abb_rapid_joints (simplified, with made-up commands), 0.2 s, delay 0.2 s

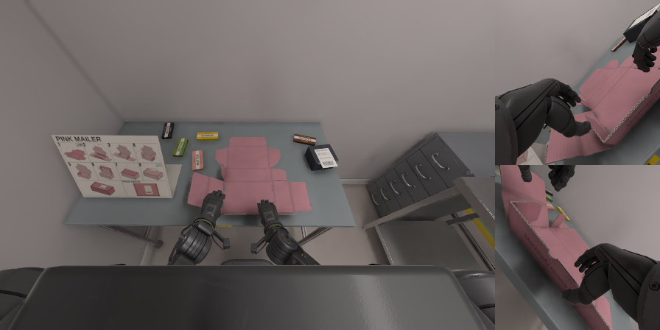R joints -19 23 -43 118 -39 -49 49, 330 -61 79, 31 -1 -95, 92 24 29, 45, tips 13 10 104, 17 69 105, 3 66 105, -10 67 102, -23 68 92. L joints -31 17 -26 130 -30 -40 31, 343 101 140, 40 -3 -92, -90 20 -39, 39, tips 13 -16 104, 17 -67 105, 4 -67 105, -10 -68 103, -23 -70 92. Torso joints 928. Base. Head 0 56. Camera 121 0 736, 56 0 -83, 0 -100 0
T_ROB_R: MoveAbsJ [-19.4,22.6,-43.3,117.9,-39.3,-49.0,48.7], v10, fine, tool0;
T_ROB_R: g_MoveTo 45.3;
T_ROB_R: Set_thumb [12.8,9.8,104.2];
T_ROB_R: Set_index [17.2,69.2,105.5];
T_ROB_R: Set_middle [3.0,66.3,105.2];
T_ROB_R: Set_ring [-10.5,66.8,102.4];
T_ROB_R: Set_little [-23.0,67.7,92.3];
T_ROB_L: MoveAbsJ [-31.2,17.0,-26.3,129.8,-30.2,-40.3,31.3], v10, fine, tool0;
T_ROB_L: g_MoveTo 39.1;
T_ROB_L: Set_thumb [13.0,-15.5,104.0];
T_ROB_L: Set_index [17.3,-67.2,105.4];
T_ROB_L: Set_middle [3.6,-67.3,104.9];
T_ROB_L: Set_ring [-10.2,-67.8,102.6];
T_ROB_L: Set_little [-23.3,-70.0,91.8];
Set_torso [927.7];
Set_base [0.0,0.0,0.0];
Set_head [0.0,55.9];

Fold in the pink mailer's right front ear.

T_ROB_R: MoveAbsJ [-23.8,31.5,-34.1,125.0,-30.1,-52.1,54.0], v200, fine, tool0;
T_ROB_R: g_MoveTo 49.9;
T_ROB_R: Set_thumb [12.9,8.3,104.2];
T_ROB_R: Set_index [17.2,70.2,105.4];
T_ROB_R: Set_middle [3.0,70.9,105.2];
T_ROB_R: Set_ring [-10.4,70.5,102.2];
T_ROB_R: Set_little [-22.9,72.3,91.5];
T_ROB_L: MoveAbsJ [-28.2,11.3,-35.9,121.8,-40.0,-41.1,31.9], v200, fine, tool0;
T_ROB_L: g_MoveTo 44.1;
T_ROB_L: Set_thumb [12.7,-10.3,104.6];
T_ROB_L: Set_index [17.3,-67.9,104.7];
T_ROB_L: Set_middle [3.5,-67.9,105.4];
T_ROB_L: Set_ring [-10.2,-67.6,102.6];
T_ROB_L: Set_little [-23.1,-69.7,91.3];
Set_base [-0.1,-0.1,0.0];
